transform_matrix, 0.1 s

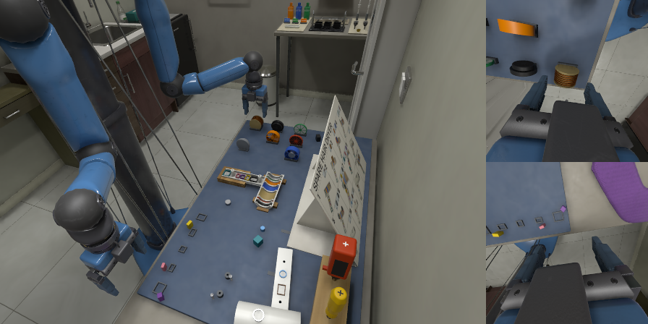R 290 -424 982, 0 0 -100, 0 -100 0, 94. L 345 355 934, 0 0 -100, -100 4 0, 74. Base. Camera 691 -586 1566, -31 67 -68, 93 35 -8
right matrix: 1.000 0.000 -0.001 0.290 0.000 -1.000 -0.002 -0.424 -0.001 0.002 -1.000 0.982; gripper: 0.094
left matrix: -0.035 -0.999 -0.003 0.345 -0.999 0.035 -0.004 0.355 0.005 0.003 -1.000 0.934; gripper: 0.074
base: 0.000 0.000 0.000

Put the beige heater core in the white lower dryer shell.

left matrix: -0.034 -0.999 -0.003 0.345 -0.999 0.034 -0.004 0.354 0.004 0.003 -1.000 0.934
